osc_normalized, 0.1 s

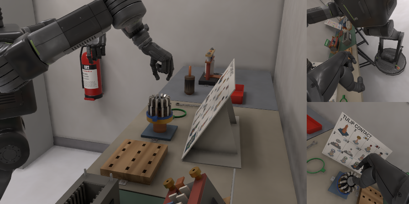R 530 -81 1127, 6 4 -100, 73 -69 2, 13, tips 15 27 124, 15 67 125, 6 43 74, -10 40 66, -22 39 59. L 339 172 1151, 0 0 -100, 51 86 0, 30, tips 16 -16 107, 16 -78 108, 6 -43 74, -10 -40 66, -21 -39 59. Base. Camera 18 -1015 1430, 42 84 -36, 89 -45 -1

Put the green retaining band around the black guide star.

[0.113, 0.099, -0.087, 0.016, -0.013, -0.102, 0.72, 0.000, 0.000, 0.000, 0.000, 0.000, 0.000, 0.000, 0.000, 0.000, 0.000, 0.000, 0.000, 0.000, 0.000, 0.000, 0.000, 0.000, 0.000, 0.000, 0.000, 0.000, 0.38, 0.000, 0.000, 0.000, 0.000, 0.000, 0.000, 0.000, 0.000, 0.000, 0.000, 0.000, 0.000, 0.000, 0.000, 0.000, 0.000, 0.000, 0.000]
